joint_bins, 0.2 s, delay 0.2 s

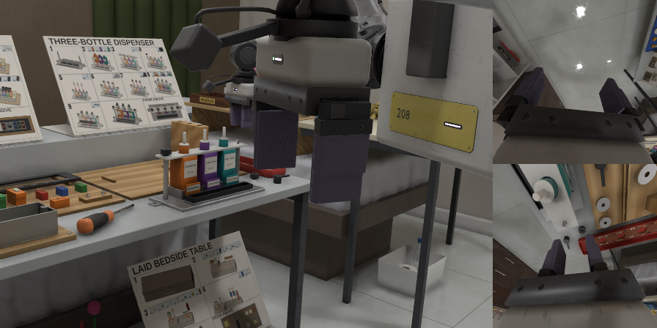R joints 54 127 -80 118 101 -63 -25, 165 -630 167, 1 1 -100, 27 -96 0, 36. L joints 107 60 -95 102 100 -97 42, 506 347 294, 0 0 -100, 0 -100 0, 94. Torso joints 302. Base. Camera 719 740 400, -37 -90 -23, -93 38 4

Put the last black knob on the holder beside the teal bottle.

133 116 100 119 115 152 128 98 128 128 128 128 128 128 128 255 129 128 128 128
